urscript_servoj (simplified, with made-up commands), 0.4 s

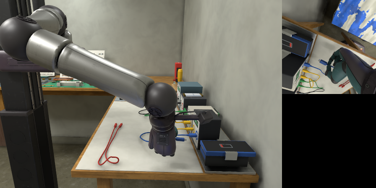R joints 76 101 71 65 124 -70 -97, 520 -236 69, 24 91 -34, -11 -32 -94, 0, tips 17 38 106, 19 52 108, 6 43 68, -10 41 61, -22 40 55. Torso joints 849. Base. Camera 439 -809 377, -3 96 -27, 100 3 0
servoj([1.3195, 1.7593, 1.2402, 1.1271, 2.1598, -1.2147, -1.6859])
rq_move(255)
set_thumb([0.017, 0.038, 0.106])
set_index([0.019, 0.052, 0.108])
set_middle([0.006, 0.043, 0.068])
set_ring([-0.010, 0.041, 0.061])
set_little([-0.022, 0.040, 0.055])
set_torso([0.849])
set_base([0.000, 0.000, 0.0000])

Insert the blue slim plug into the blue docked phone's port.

servoj([1.0901, 1.8503, 1.3018, 0.7079, 2.2188, -1.4101, -1.9546])
set_thumb([0.018, 0.042, 0.104])
set_index([0.020, 0.048, 0.106])
set_middle([0.006, 0.044, 0.068])
set_ring([-0.010, 0.041, 0.060])
set_little([-0.021, 0.040, 0.055])
set_base([0.000, 0.000, 0.0002])
